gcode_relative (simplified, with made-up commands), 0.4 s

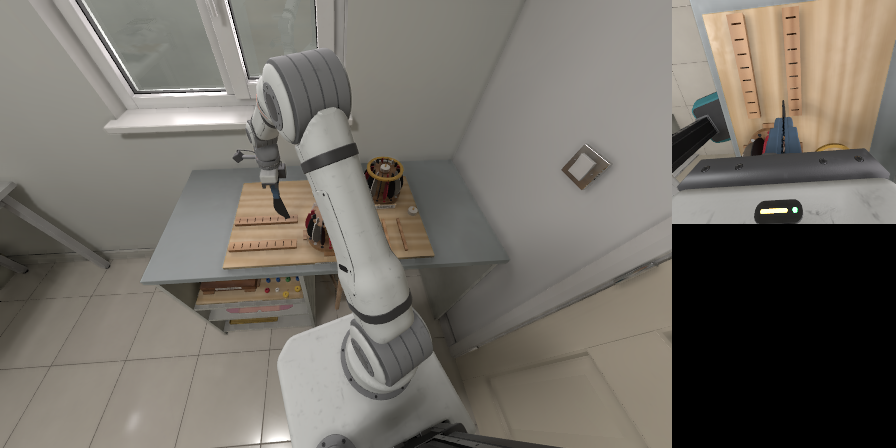R 611 111 186, -2 3 -100, 96 -28 -3, 2. Base. Head -20 52. Camera -5 124 760, 58 -22 -78, -35 -94 0

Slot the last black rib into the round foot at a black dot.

G91 G1 X-40.5 Y-64.8 Z-9.9 A-0.3 B-1.1 C-17.3 S0.0
